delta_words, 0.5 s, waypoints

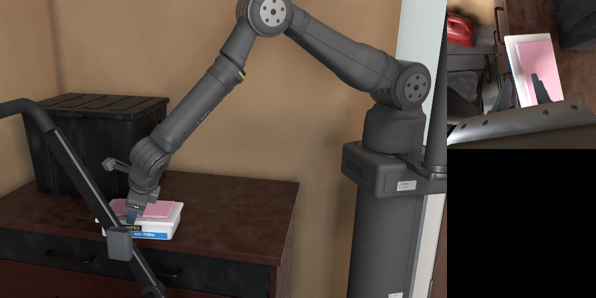R -231 480 994, -31 82 48, 10 -47 88, 43. Camera 563, 0 30 95, 100 0 0

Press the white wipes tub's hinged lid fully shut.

R right 3 up 28 near 6 open 37
